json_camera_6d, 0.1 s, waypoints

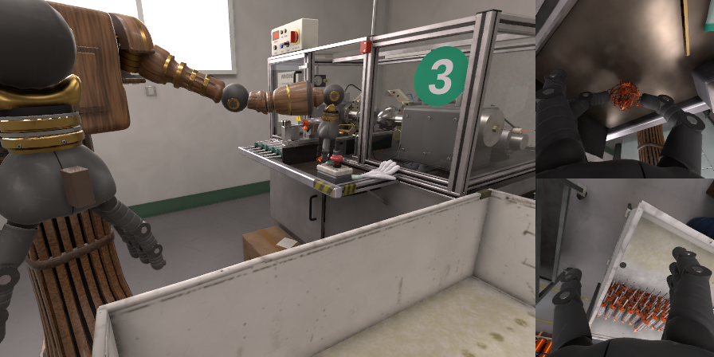R -195 110 305, 3 95 30, 58 -26 77, 126, tips 0 -75 145, 23 74 147, 0 74 147, -23 74 147. L 211 -70 1084, -7 94 35, -22 33 -92, 40, tips 0 31 129, 23 -85 142, 0 -27 131, -23 -79 145. Camera 1198, -3 -95 -30
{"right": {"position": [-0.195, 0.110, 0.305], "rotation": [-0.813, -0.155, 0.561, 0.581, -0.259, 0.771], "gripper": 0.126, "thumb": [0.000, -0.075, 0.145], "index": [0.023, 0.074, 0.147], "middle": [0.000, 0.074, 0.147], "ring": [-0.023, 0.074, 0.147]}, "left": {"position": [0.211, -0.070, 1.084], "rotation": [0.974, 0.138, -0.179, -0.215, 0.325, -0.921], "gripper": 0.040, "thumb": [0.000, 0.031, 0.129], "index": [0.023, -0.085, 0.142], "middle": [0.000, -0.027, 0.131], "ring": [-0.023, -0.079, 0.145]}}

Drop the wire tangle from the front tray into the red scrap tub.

{"right": {"position": [-0.195, 0.110, 0.306], "rotation": [-0.813, -0.154, 0.561, 0.582, -0.259, 0.771], "gripper": 0.126, "thumb": [0.000, -0.075, 0.145], "index": [0.023, 0.074, 0.147], "middle": [0.000, 0.074, 0.147], "ring": [-0.023, 0.074, 0.147]}, "left": {"position": [0.209, -0.070, 1.082], "rotation": [0.971, 0.142, -0.190, -0.227, 0.324, -0.918], "gripper": 0.026, "thumb": [0.000, 0.025, 0.127], "index": [0.023, -0.084, 0.143], "middle": [0.000, -0.017, 0.128], "ring": [-0.023, -0.078, 0.145]}}
